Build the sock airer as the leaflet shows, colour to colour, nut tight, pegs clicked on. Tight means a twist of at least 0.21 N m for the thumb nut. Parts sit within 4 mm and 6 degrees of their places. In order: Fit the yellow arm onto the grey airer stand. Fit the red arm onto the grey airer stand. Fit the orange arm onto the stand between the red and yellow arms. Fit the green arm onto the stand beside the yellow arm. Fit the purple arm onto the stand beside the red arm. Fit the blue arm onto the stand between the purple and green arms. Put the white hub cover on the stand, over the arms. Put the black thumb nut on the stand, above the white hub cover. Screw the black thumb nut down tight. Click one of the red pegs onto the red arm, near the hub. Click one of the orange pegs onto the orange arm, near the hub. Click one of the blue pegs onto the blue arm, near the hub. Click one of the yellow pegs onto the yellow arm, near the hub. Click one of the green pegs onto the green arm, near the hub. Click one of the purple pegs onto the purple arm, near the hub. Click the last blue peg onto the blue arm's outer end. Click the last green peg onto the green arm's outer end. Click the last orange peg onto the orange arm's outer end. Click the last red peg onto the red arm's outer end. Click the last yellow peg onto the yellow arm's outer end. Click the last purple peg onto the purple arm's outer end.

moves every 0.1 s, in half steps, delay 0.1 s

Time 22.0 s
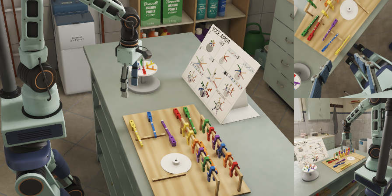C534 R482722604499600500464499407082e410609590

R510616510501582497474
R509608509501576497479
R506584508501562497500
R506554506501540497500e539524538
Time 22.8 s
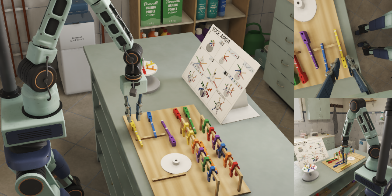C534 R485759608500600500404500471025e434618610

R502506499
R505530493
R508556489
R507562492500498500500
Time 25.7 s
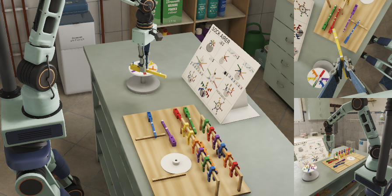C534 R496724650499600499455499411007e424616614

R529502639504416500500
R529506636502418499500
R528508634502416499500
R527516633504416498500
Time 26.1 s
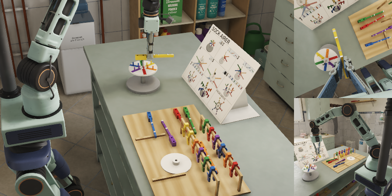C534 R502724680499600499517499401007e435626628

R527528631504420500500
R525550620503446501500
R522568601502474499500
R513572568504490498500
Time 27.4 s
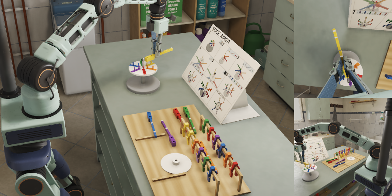C534 R508742714500600500563500423007e451658649

R501510502
R501510502
R500512500
R500512500
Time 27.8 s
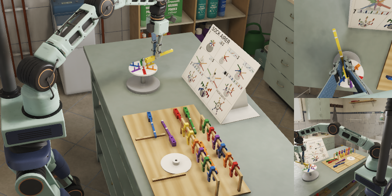C534 R509744714500600500563500423007e451659650

R500512500501500497500
R500510500
R500508500
R500510500
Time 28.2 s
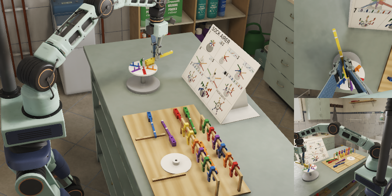C534 R508746714501600500563500423007e451659650

R500512500
R500510500
R500506500
hold
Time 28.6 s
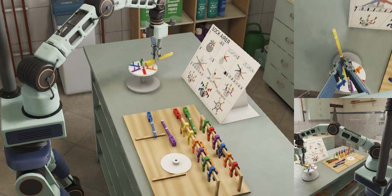C534 R508749714501600500563500423007e451659650

hold
R500502500500500500515
R500502500500500500514
hold
hold
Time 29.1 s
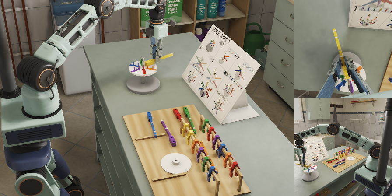C534 R508749714501600500563500423021e451660650

R501484497
R503458494
R512446467500506500500
R524456422498518501500
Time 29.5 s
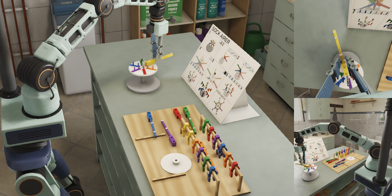C534 R509743713501600500563500422021e451658649

R534470389499542503500
R536480377500574504500e494444451
R535490377498592505500e495458460
R535496379497600504500
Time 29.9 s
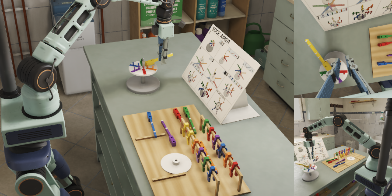C534 R515738692499600500535501406021e450645639

R536498381497598504505
R537500378498598505500
R537504378500600504500
R537510378501600502497
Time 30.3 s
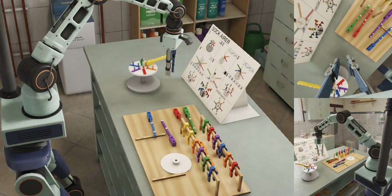C534 R524737662496600502453500412026e450638631

R535522382501594502500
R533536387501588502500
R530558398501566502500
R525582414500530500500
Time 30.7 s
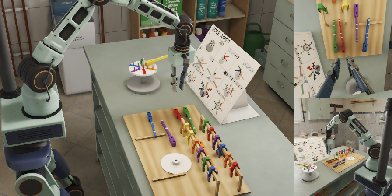C534 R532744637498600506407500462023e454636624

R517586443
R509572470
R502544490499500498500
R500518500
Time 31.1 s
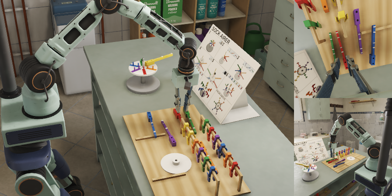C534 R535760626498600507405500469023e462643621

hold
R500500500
hold
R498512501
R495536503498498501500
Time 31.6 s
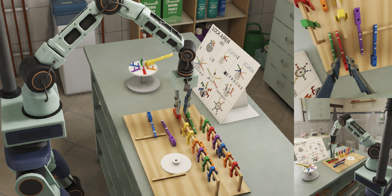C534 R535762626498600507405500469023e463644621

R493550504
R497546504
R498534501
hold
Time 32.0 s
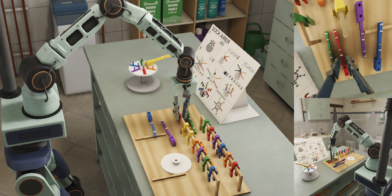C534 R534770627498600506405500468023e465648623

hold
hold
R500500500500500500477
hold
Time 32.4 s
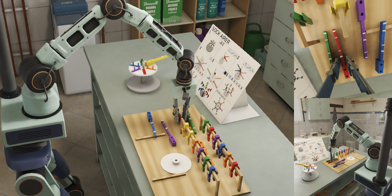C534 R534772627498600506405500468023e466649623

hold
hold
hold
hold
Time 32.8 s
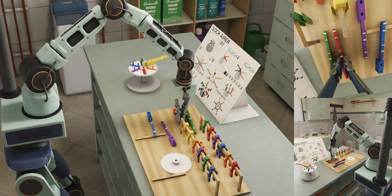C534 R534772627498600506405500468007e466649623

hold
hold
R499474503
R498444505
R492412511
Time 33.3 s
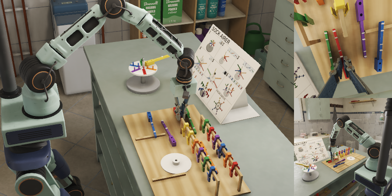C534 R534769627498600506405500468007e465648623

R486394521
R475392538
R464402555498502501500e439456517
R451424574496506500500
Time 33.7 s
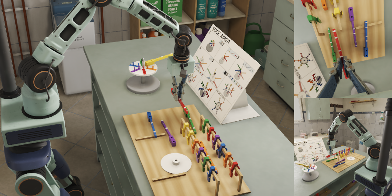C534 R530746633499600506405501469007e455637622

R440446588496508500500
R435470596496510500500
R433486599496512500500
R430498603497512499500
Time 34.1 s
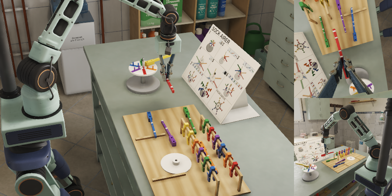C534 R518736650500600503403501474007e441630628

R431504600497510499500
R434512596497508499500
R441518590498506501500
R458524565
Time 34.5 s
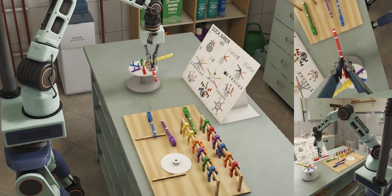C534 R502737675501600500402501482007e431630637

R471528540501502502500
R488518516
R497506504
hold
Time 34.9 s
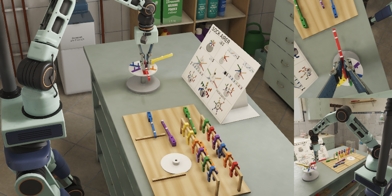C534 R496742682500600500401500484007e429633642

hold
R501502497
R501506497
R499508498499500498500
R499508498
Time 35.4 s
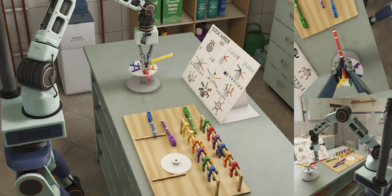C534 R496742682500600500401500484007e429633642

R499508498
R500510500
R500510500
R500510500
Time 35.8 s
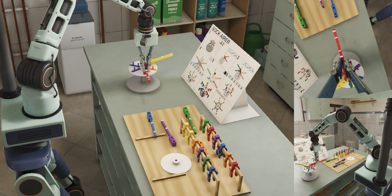C534 R496744682501600500401501484007e429634642

R502510499
R502510499
R500510500
R500512500
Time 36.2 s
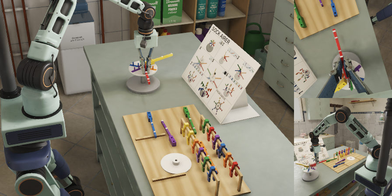C534 R496747682501600500401501484007e430635643

R500512500
R502512499
R502508499
hold
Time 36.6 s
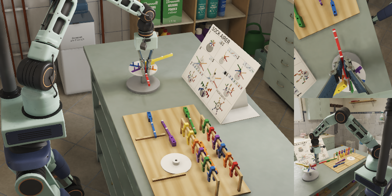C534 R496749682501600500401501484007e430636644

R500500500
hold
hold
hold
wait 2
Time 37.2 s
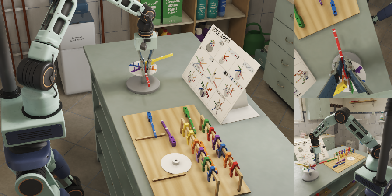C534 R496749682501600500401501484007e430635644

R502500499500500500514
hold
hold
hold
hold
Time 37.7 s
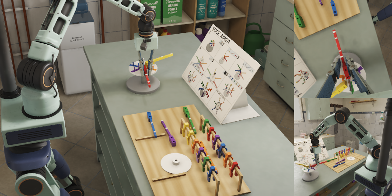C534 R497749682501600500401501484021e430636644

hold
R501484497
R504456491
R520444465
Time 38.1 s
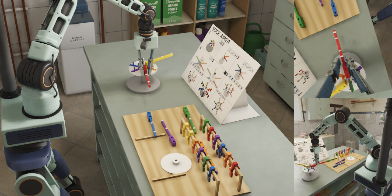C534 R497747681501600500401501484021e430635643

R542454421500498500500
R560472387501498502503
R562486379501496502503
R563492380503494501496
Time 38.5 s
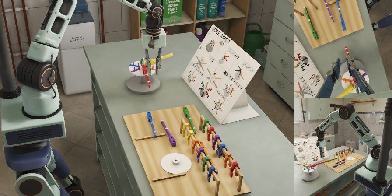C534 R507738663501600501402501482024e432629634

R562496379503494501500
R564498378501496502500
R566500377501496502500
R565502379502494499500
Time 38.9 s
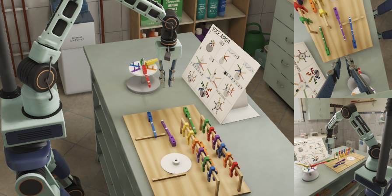C534 R520737636499600503402500478019e442628624

R566500377502494499500
R563500380502496499497
R566502377502496499500
R562504379503494501500
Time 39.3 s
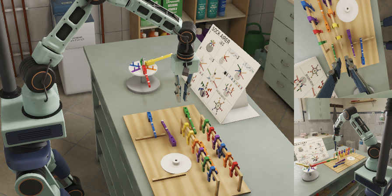C534 R535737609499600504403500474016e454632614

R564508378
R565522379500496500500
R562538386502494499500
R556558396502496499503e561572445
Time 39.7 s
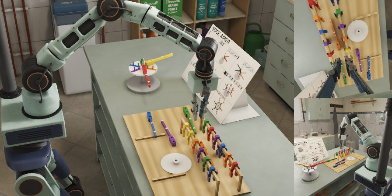C534 R549740582497600506404499470016e468641601

R544582413501498497503
R531590443499500498503
R516578471499500498495
R506548494
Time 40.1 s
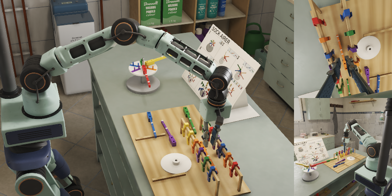C534 R557758566496600507405499469019e480658589

R501520502
R501504502499502498505
hold
hold
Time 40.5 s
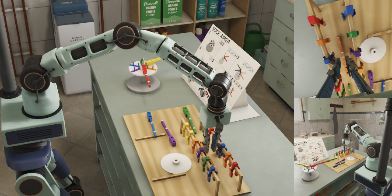C534 R558762565498600506405500469016e482661589

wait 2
R498502501
R498506501498500501500
R498510501
R500512500499500503500
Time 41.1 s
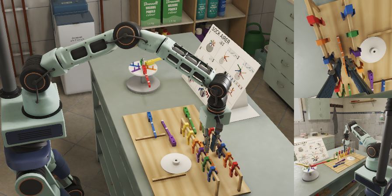C534 R557762566498600506405499470014e482661589

R500512500499500503500
R500512500
R499512503498500501500
R498512501
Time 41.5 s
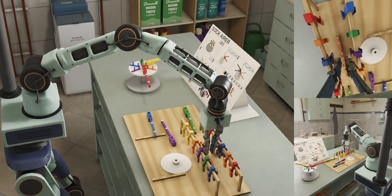C534 R557765566496600505405498470014e483663589

R500510500
R500510500
R500510500
R498512501
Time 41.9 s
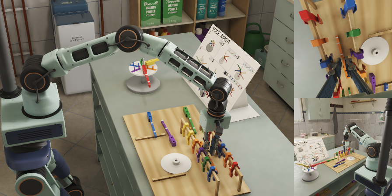C534 R557767566496600504405497470014e483665589

R498512501
R501512502
R500512500
R500512500
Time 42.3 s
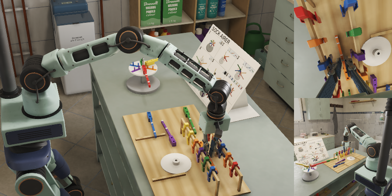C534 R557770566496600505405497470014e484666590

R498510501
R498510501
hold
hold
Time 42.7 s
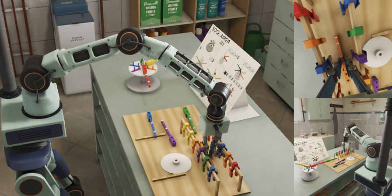C534 R557772566496600505405497470014e484667589

hold
R500500500500500500486
hold
hold
